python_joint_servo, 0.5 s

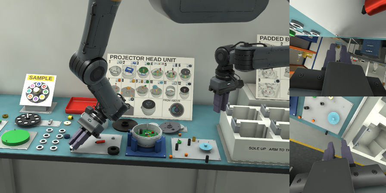R joints -39 34 -40 133 29 -82 4, 122 -174 206, 0 0 -100, 30 -95 0, 20. L joints 9 18 -63 53 54 -97 -61, 255 363 42, -29 74 -61, -88 -46 -13, 15. Torso joints 690. Base. Camera -968 487 780, 87 -29 -40, -30 -95 4
right.servo_j([-0.675, 0.597, -0.699, 2.318, 0.507, -1.432, 0.075])
right.gripper.move(0.020)
left.servo_j([0.160, 0.308, -1.096, 0.929, 0.942, -1.695, -1.058])
left.gripper.move(0.015)
torso.move(0.690)
base.move(0.000, 0.000, 0.000)

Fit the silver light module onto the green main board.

right.servo_j([-0.676, 0.594, -0.697, 2.315, 0.506, -1.429, 0.073])
left.servo_j([0.210, 0.453, -1.580, 1.265, 1.283, -1.577, -0.407])
left.gripper.move(0.007)
torso.move(0.691)
